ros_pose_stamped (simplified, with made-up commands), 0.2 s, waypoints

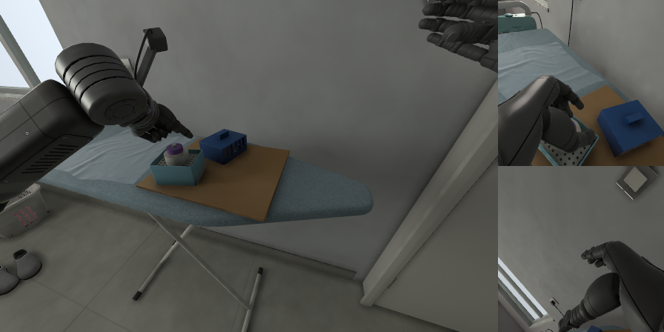R 554 -213 1202, 31 94 11, 88 -33 35, 96, tips 15 -12 123, 21 106 124, 4 106 125, -13 107 122, -28 104 102. L 655 209 1005, 56 -39 -73, -56 -83 1, 22, tips 15 -21 124, 15 -72 125, 6 -44 74, -10 -40 66, -21 -39 60. Camera 250 8 1177, 83 8 -55, 8 -100 -2
right_pose: {position: {x: 0.5540, y: -0.2129, z: 1.2024}, orientation: {x: -0.462, y: -0.480, z: -0.672, w: 0.323}}
right_gripper: {position: 0.0960}
right_thumb: {thumb_x: 0.0149, thumb_y: -0.0120, thumb_z: 0.1231}
right_index: {index_x: 0.0211, index_y: 0.1056, index_z: 0.1242}
right_middle: {middle_x: 0.0039, middle_y: 0.1063, middle_z: 0.1253}
right_ring: {ring_x: -0.0126, ring_y: 0.1067, ring_z: 0.1216}
right_little: {little_x: -0.0281, little_y: 0.1043, little_z: 0.1022}
left_pose: {position: {x: 0.6547, y: 0.2088, z: 1.0048}, orientation: {x: 0.890, y: -0.271, z: 0.349, w: 0.110}}
left_gripper: {position: 0.0219}
left_thumb: {thumb_x: 0.0148, thumb_y: -0.0211, thumb_z: 0.1242}
left_index: {index_x: 0.0149, index_y: -0.0724, index_z: 0.1253}
left_middle: {middle_x: 0.0065, middle_y: -0.0436, middle_z: 0.0745}
left_ring: {ring_x: -0.0098, ring_y: -0.0403, ring_z: 0.0663}
left_little: {little_x: -0.0213, little_y: -0.0393, little_z: 0.0596}

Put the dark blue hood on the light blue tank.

right_pose: {position: {x: 0.5549, y: -0.2137, z: 1.2017}, orientation: {x: -0.462, y: -0.480, z: -0.672, w: 0.323}}
left_pose: {position: {x: 0.6988, y: 0.1734, z: 1.0033}, orientation: {x: 0.890, y: -0.258, z: 0.360, w: 0.106}}
left_gripper: {position: 0.0211}
left_thumb: {thumb_x: 0.0153, thumb_y: -0.0226, thumb_z: 0.1237}
left_index: {index_x: 0.0154, index_y: -0.0693, index_z: 0.1248}
left_middle: {middle_x: 0.0064, middle_y: -0.0434, middle_z: 0.0740}
left_little: {little_x: -0.0210, little_y: -0.0393, little_z: 0.0598}
